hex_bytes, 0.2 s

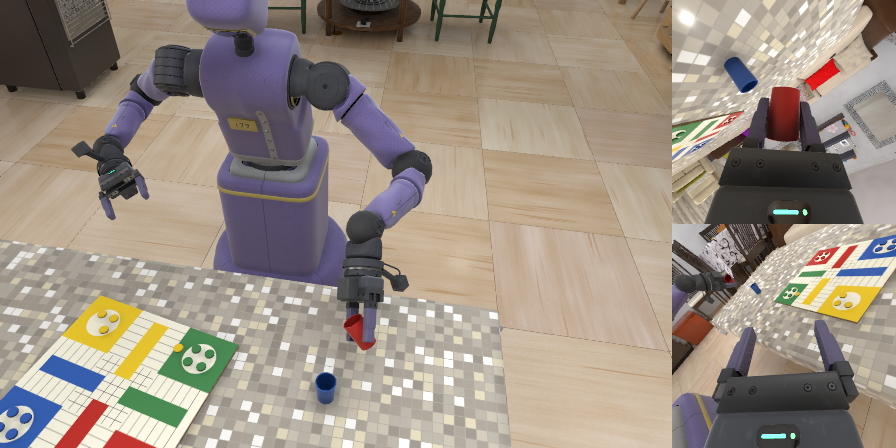R -413 647 754, 48 13 -87, -84 37 -40, 68. L 52 672 462, -5 56 -83, 56 -67 -49, 33. Camera 1252, 1 68 73, 100 -2 0

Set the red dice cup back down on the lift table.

8007FD803800800800000A7192B8438358D13D495F
